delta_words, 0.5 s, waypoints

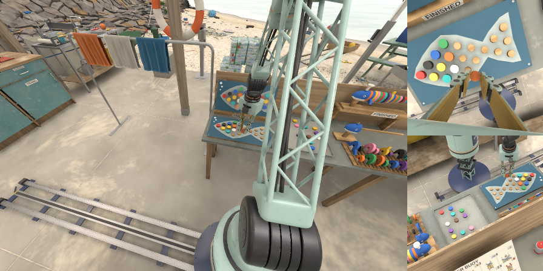R 278 682 699, 2 100 0, 73 -1 -69, 30. Base. Camera 772, 0 73 68, 100 0 0

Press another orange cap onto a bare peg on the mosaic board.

R left 61 down 23 away 9 tipleft 1 close 30 B500500500
